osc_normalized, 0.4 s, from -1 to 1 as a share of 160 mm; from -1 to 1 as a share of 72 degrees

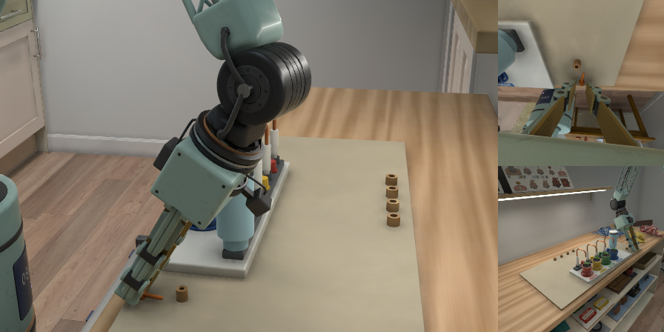R 349 -379 901, -46 25 -85, -48 -88 0, 27. Base. Camera 347 -1257 1412, 16 91 -37, 98 -17 -1

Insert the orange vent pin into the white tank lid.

[-0.015, 0.006, 0.006, -0.043, -0.076, 0.000, 0.69, 0.000, 0.000, 0.000]
